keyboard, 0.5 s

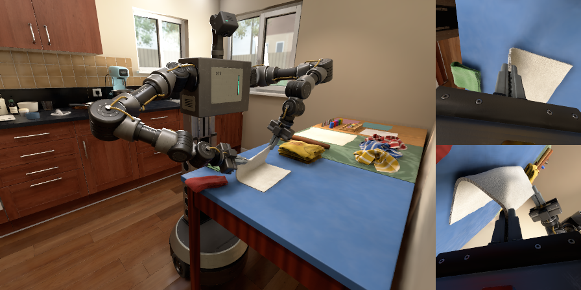R 110 331 764, 79 32 53, -25 -62 75, 3. L 263 325 925, -33 93 17, 65 36 -67, 3. Base. Camera 1266, 1 33 94, 100 -2 0

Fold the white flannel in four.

R> d15 f9 s13 i8 e8 j9 x3 L> d16 f10 s14 i5 j5 x2
